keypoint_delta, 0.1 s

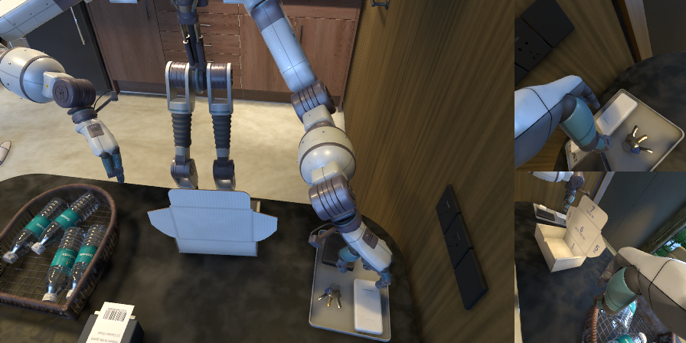R -410 733 743, 8 99 -15, 52 -17 -83, 11, tips 21 36 153, 23 80 155, 8 54 93. L 261 810 459, 1 100 4, -89 -1 46, 47, tips 21 -12 153, 21 -104 154, 8 -54 93. Base. Camera 910, 0 70 72, 100 0 0

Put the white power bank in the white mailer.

R500500500497501504502500496t500500500i500501500m500500500 L513503483496502487505499507t500500500i500500500m500500500 B500500500
